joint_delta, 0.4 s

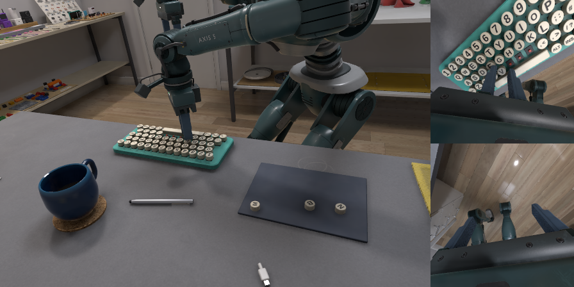R joints 108 46 -88 116 -72 98 -109, 382 -166 186, 0 0 -100, 0 -100 0, 110. L joints 100 39 -108 96 96 -77 48, 484 176 41, 0 0 -100, -14 -99 0, 22. Torso joints 250. Base. Camera 648 794 385, -30 -80 -52, -91 41 -10

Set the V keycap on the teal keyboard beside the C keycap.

L502501502501502498499499 B500500500
